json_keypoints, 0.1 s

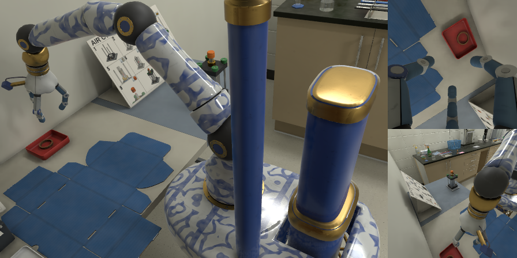R 678 88 1008, 26 4 -97, 52 -85 10, 70, tips 0 -43 147, 37 22 146, -38 21 146. Base. Camera -256 533 1580, 49 -62 -61, -82 -56 -10
{"arm": {"points": [647.1, 83.5, 1124.2, 654.4, 126.4, 1003.6, 701.2, 49.6, 1013.0], "thumb": [0.0, -43.2, 146.8], "index": [37.3, 21.7, 146.4], "middle": [-37.5, 21.3, 146.1]}, "base": [0.0, 0.0, 0.000]}

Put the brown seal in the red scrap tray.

{"done": true}
